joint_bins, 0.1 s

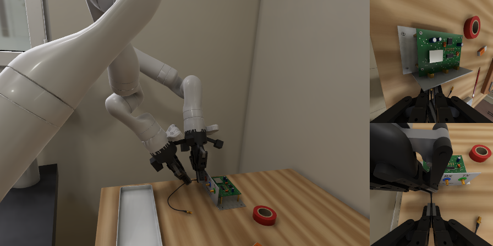R joints 17 42 -40 107 83 55 60, 549 -74 52, 57 -13 -81, -21 -98 0, 1. L joints 18 55 -11 61 -25 59 -2, 603 -77 53, -10 -51 -85, -16 -84 52, 7. Camera 237 -654 425, 44 85 -28, 89 -45 5

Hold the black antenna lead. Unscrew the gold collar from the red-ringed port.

128 128 128 128 128 128 128 1 113 134 114 134 116 124 147 0
